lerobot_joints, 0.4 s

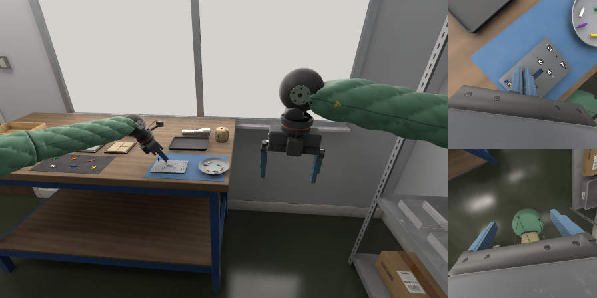R joints 96 36 -81 118 -81 98 -98, 639 -48 230, 0 0 -100, 0 -100 0, 110. L joints 87 54 -96 75 105 -55 -31, 970 449 33, 34 -36 -87, -72 -70 1, 4. Torso joints 616. Camera 153 20 551, 87 17 -47, 19 -98 0
{"right_j1.pos": 95.6, "right_j2.pos": 36.4, "right_j3.pos": -81.3, "right_j4.pos": 117.6, "right_j5.pos": -80.8, "right_j6.pos": 98.5, "right_j7.pos": -97.8, "right_grip.pos": 100, "left_j1.pos": 87.3, "left_j2.pos": 54.5, "left_j3.pos": -95.7, "left_j4.pos": 75.2, "left_j5.pos": 105.3, "left_j6.pos": -55.2, "left_j7.pos": -30.7, "left_grip.pos": 4, "t1.pos": 616.3}

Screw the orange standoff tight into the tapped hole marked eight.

{"right_j1.pos": 95.6, "right_j2.pos": 36.5, "right_j3.pos": -81.3, "right_j4.pos": 117.6, "right_j5.pos": -80.8, "right_j6.pos": 98.5, "right_j7.pos": -97.9, "right_grip.pos": 100, "left_j1.pos": 78.5, "left_j2.pos": 47.0, "left_j3.pos": -78.9, "left_j4.pos": 59.1, "left_j5.pos": 110.8, "left_j6.pos": -80.3, "left_j7.pos": -76.9, "left_grip.pos": 0, "t1.pos": 616.8}
